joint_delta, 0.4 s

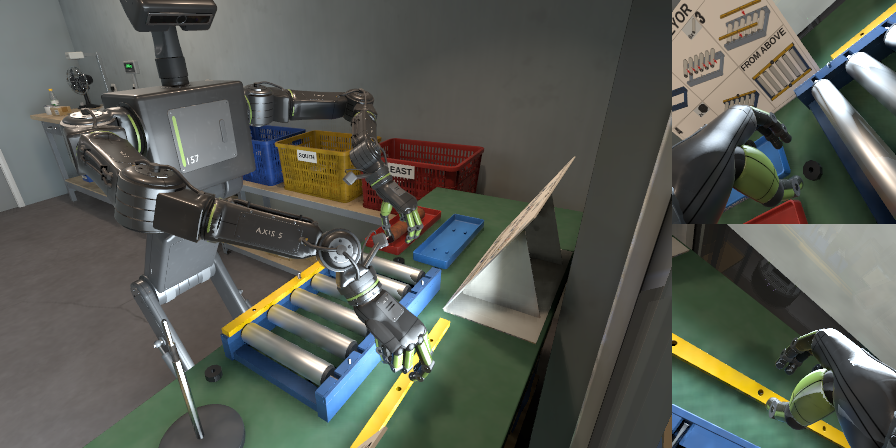R joints 82 14 -107 52 65 -43 54, 685 -102 73, -1 1 -100, 100 3 -1, 38, tips 15 21 124, 24 73 125, 6 74 125, -10 40 66, -21 39 59. L joints 77 63 -99 117 38 -58 72, 479 262 98, 1 1 -100, -100 -2 -1, 43, tips 15 -18 124, 24 -76 125, 7 -77 126, -10 -40 66, -21 -39 60. Torso joints 454. Base. Camera 916 -529 562, -57 70 -43, 79 61 -6

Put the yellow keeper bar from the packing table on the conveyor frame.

R478492499481484520506500t500499501m500500500r500500500l500500500 L500500500500500500500499t500500500i500500500m500501500r500500499l500500500 B500500500
